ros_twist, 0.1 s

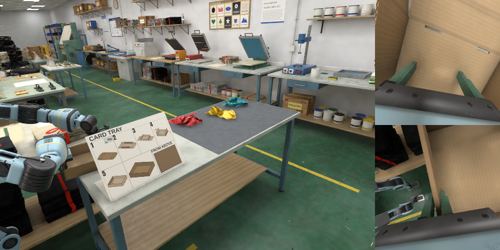R 403 -58 824, 6 34 -94, 99 -14 1, 15. L 626 -21 816, 18 0 -98, -1 -100 0, 100. Base. Camera 282 -1254 1474, 58 71 -40, 76 -64 -5

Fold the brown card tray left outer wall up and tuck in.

right_twist: {linear: {x: 0.000, y: 0.001, z: -0.005}, angular: {x: 0.00, y: 0.00, z: 0.00}}
right_gripper: {position: 0.014}
left_twist: {linear: {x: 0.000, y: 0.000, z: 0.000}, angular: {x: 0.00, y: 0.00, z: 0.00}}
left_gripper: {position: 0.100}
cmd_vel: {linear: {x: 0.000, y: 0.000}, angular: {z: 0.00}}
